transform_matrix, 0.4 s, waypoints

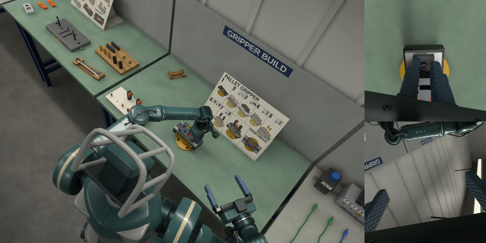R 216 -277 424, 67 74 -7, -73 67 8, 110. L 529 -101 115, -2 -3 -100, -85 53 0, 16. Base. Camera -185 -212 1253, 55 17 -82, 44 -89 11
right matrix: -0.103 -0.734 0.671 0.216 0.001 0.674 0.738 -0.277 -0.995 0.077 -0.069 0.424; gripper: 0.110
left matrix: -0.530 -0.848 -0.016 0.529 -0.847 0.530 -0.034 -0.101 0.037 -0.004 -0.999 0.115; gripper: 0.016
base: 0.000 0.000 0.000

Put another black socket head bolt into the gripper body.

right matrix: -0.104 -0.734 0.671 0.216 0.001 0.675 0.738 -0.277 -0.995 0.078 -0.070 0.423
left matrix: -0.434 -0.901 -0.014 0.531 -0.900 0.435 -0.035 -0.094 0.038 -0.003 -0.999 0.138
